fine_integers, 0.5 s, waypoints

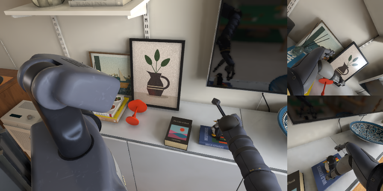R 682 92 126, 7 52 -85, 100 -9 3, 96, tips 15 -9 124, 24 103 125, 7 103 125, -10 40 66, -21 39 59. L 236 548 295, 95 -30 -2, -30 -95 2, 96, tips 15 12 123, 21 -106 124, 4 -106 125, -13 -107 122, -28 -104 102. Camera 101 -289 799, 33 72 -61, 88 -47 -7
68217,9248,12597,-20086,-18468,-5960,9600,1474,-927,12391,2370,10304,12524,671,10332,12520,-981,4031,6566,-2142,3910,5915,23581,54794,29510,20752,-2930,20254,9600,1503,1199,12308,2111,-10566,12423,399,-10620,12530,-1254,-10691,12154,-2815,-10437,10222

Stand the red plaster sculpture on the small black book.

67866,6737,16684,-20058,-18481,-5921,9600,1480,-923,12414,2363,10302,12531,678,10351,12518,-987,4029,6551,-2117,3922,5914,23569,54771,29525,20721,-2934,20307,9600,1502,1198,12309,2111,-10566,12424,399,-10620,12530,-1255,-10691,12154,-2815,-10437,10222
